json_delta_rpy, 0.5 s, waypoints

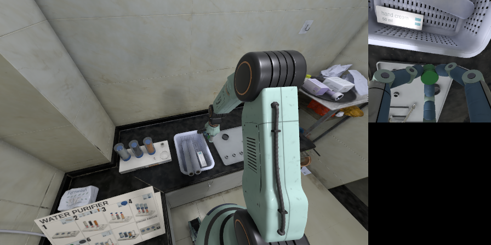R 459 -103 162, 8 -4 -100, 92 -37 9, 22, tips 0 -19 145, 17 9 146, -17 9 146. Base. Head -16 48. Camera 46 189 827, 65 -18 -74, -27 -96 0

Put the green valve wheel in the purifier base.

{"arm": {"position": {"x": -2.7, "y": 197.4, "z": 8.4}, "rotation": {"roll": 0.2, "pitch": -0.2, "yaw": 17.7}, "grip": 0.05, "thumb": {"thumb_x": 0.0, "thumb_y": 8.7, "thumb_z": -3.8}, "index": {"index_x": -12.1, "index_y": -6.6, "index_z": -6.2}, "middle": {"middle_x": 12.2, "middle_y": -6.5, "middle_z": -6.2}}, "base": {"forward": 0.0, "left": -0.1, "turn_left": 0.0}}
